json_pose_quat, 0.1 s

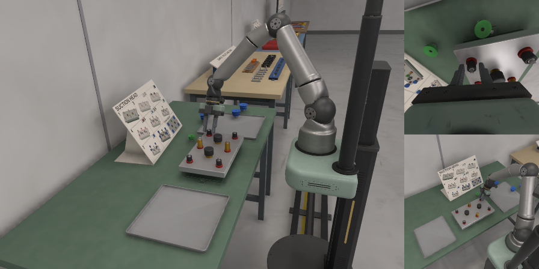R 512 -10 88, 4 37 -93, -99 12 0, 34. Base. Camera 60 1218 700, 33 -84 -44, -94 -35 -5
{"arm": {"position": [0.512, -0.010, 0.088], "rotation": [0.143, -0.653, 0.733, 0.126], "gripper": 0.034}, "base": [0.000, 0.000, 0.000]}

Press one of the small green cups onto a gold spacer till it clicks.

{"arm": {"position": [0.512, -0.010, 0.098]}}
